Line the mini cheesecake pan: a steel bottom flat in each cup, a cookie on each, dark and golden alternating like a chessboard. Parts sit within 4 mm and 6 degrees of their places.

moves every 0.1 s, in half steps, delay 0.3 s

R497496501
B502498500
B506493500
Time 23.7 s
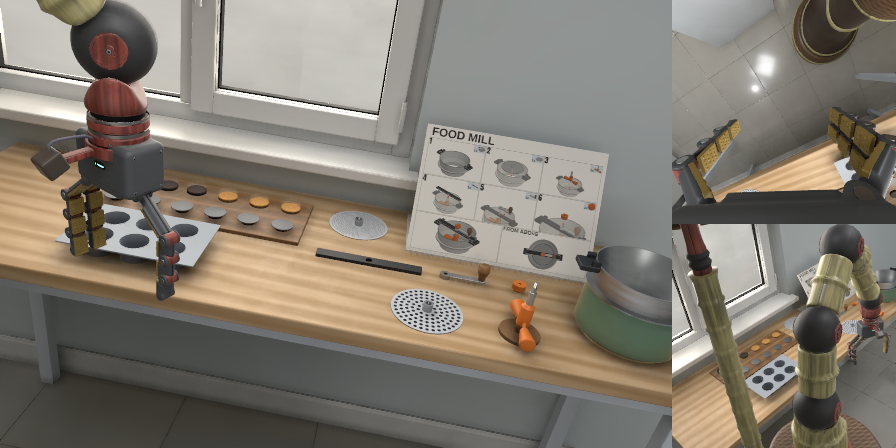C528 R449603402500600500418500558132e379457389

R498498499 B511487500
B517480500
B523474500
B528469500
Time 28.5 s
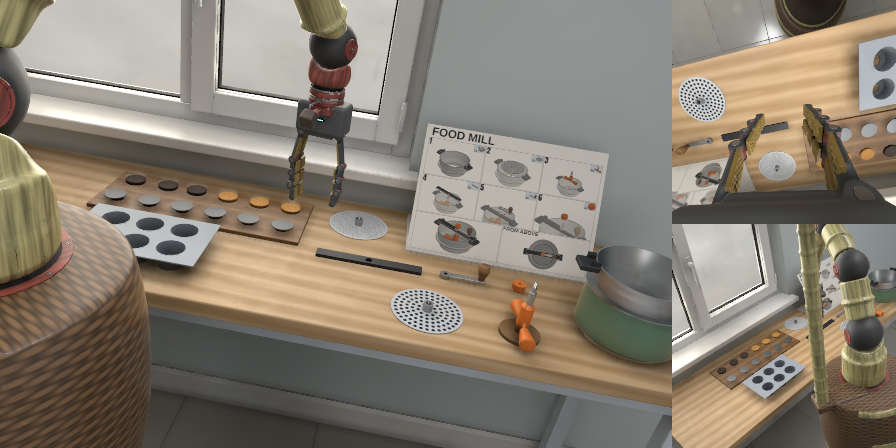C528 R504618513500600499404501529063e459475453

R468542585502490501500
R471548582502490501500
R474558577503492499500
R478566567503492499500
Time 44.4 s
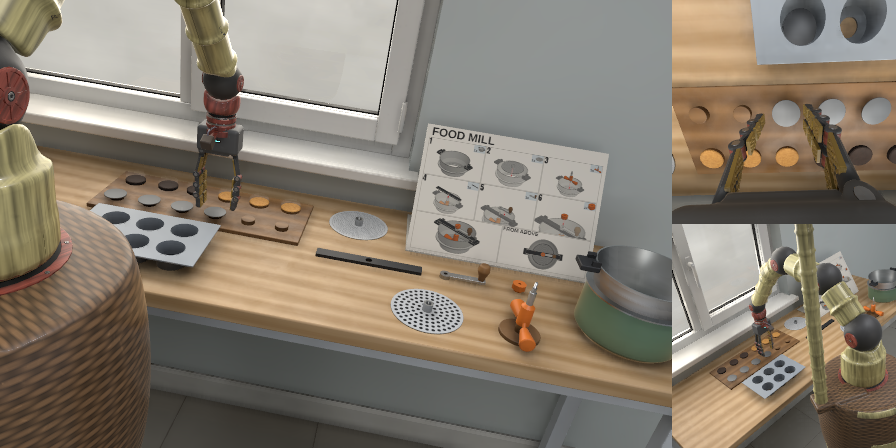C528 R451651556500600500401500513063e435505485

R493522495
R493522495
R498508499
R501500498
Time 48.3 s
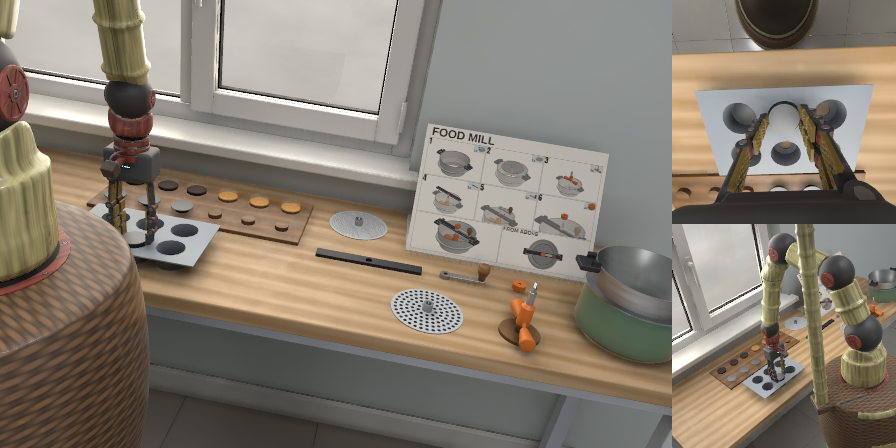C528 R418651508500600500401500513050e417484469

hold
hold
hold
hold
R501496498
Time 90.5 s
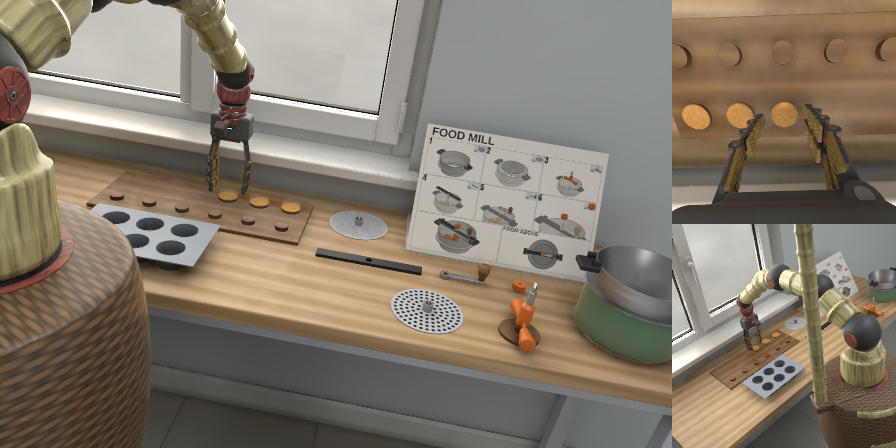C528 R454653581500600499401500513063e435526494

hold
hold
R499508497
R499520494
R499520494
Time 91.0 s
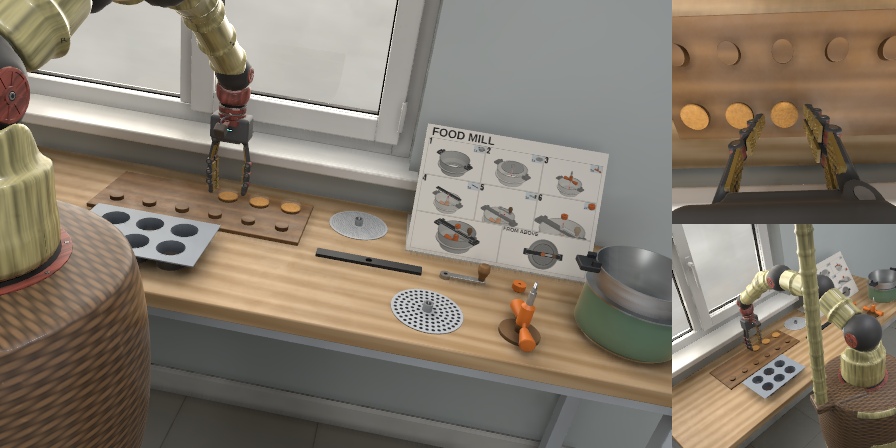C528 R454653581500600500401500513063e435526494

R499508497
hold
hold
hold
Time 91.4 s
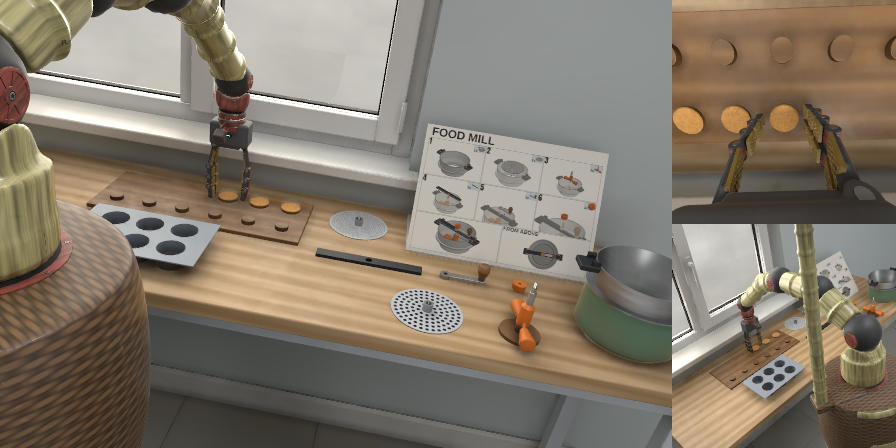C528 R454657581500600500401500513063e435529494

R501496496
R501496496502500501483
hold
hold
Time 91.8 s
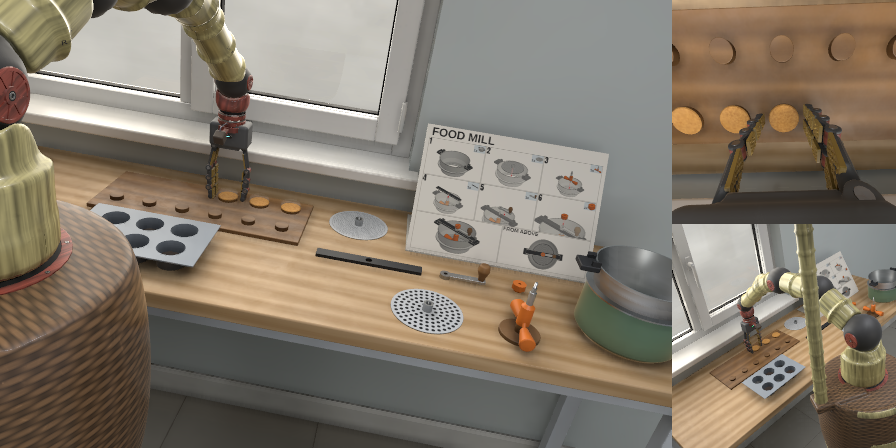C528 R453657581500600500401500513063e435529494

hold
hold
hold
hold
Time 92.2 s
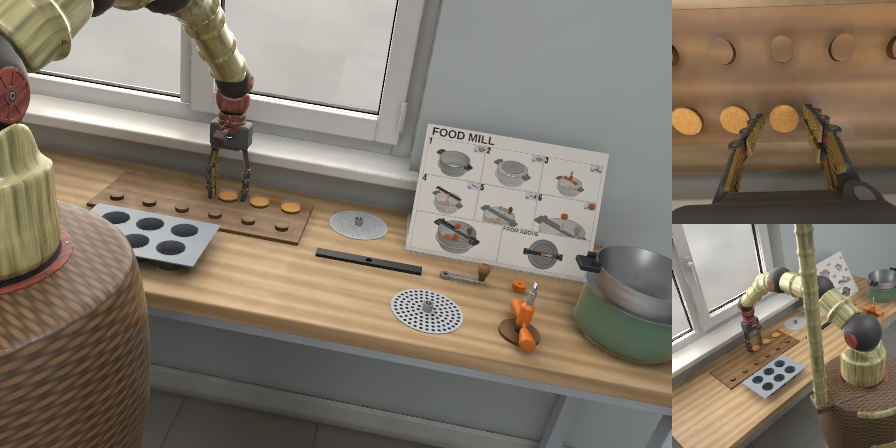C528 R454657581500600500401500513063e435528494

hold
R499490497
R499478497
R496462492
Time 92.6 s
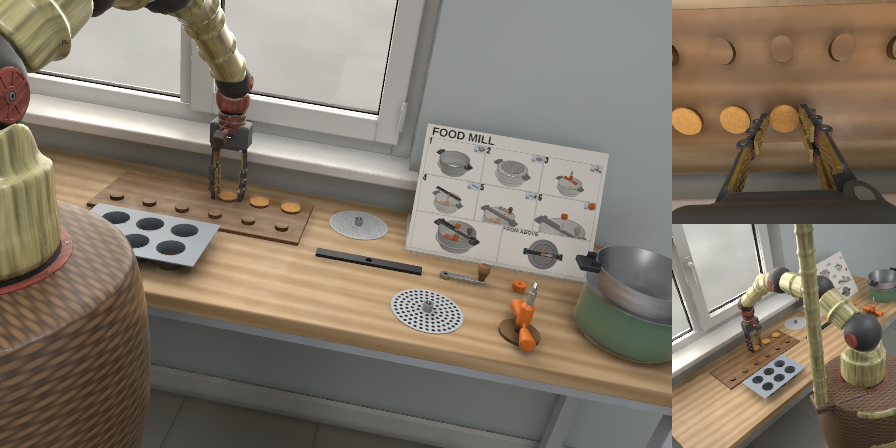C528 R454657581500600500401500513048e435528494

R489450485
R471448468
R451458447
R436474431498500499500
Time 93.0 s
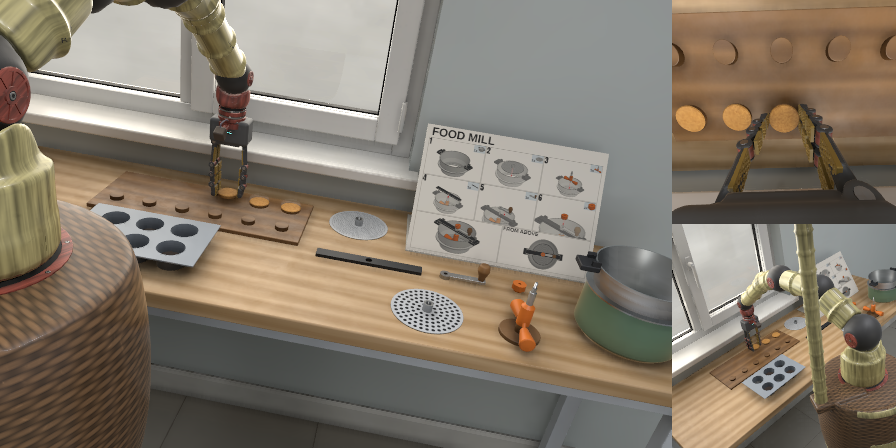C528 R453652580500600501401500513048e434522493

R431486428
R431492428
R433496427
R433496427
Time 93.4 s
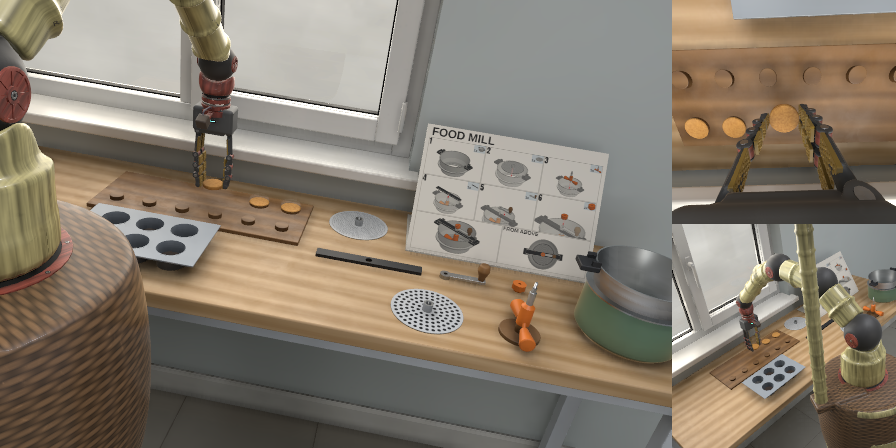C528 R444646571500600501401500513048e430510488

R432496429
R432496429
R432496426
R433498427
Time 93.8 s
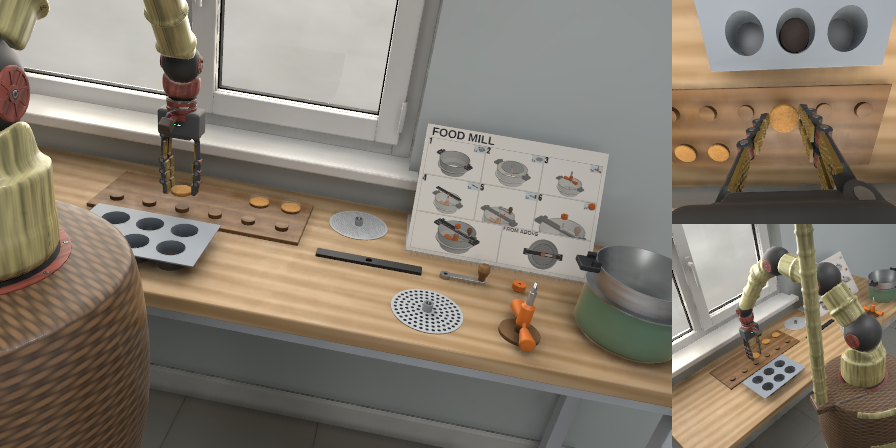C528 R426645554501600501401501513048e419497481

R437500433
R444506440
R455512452
R469516467
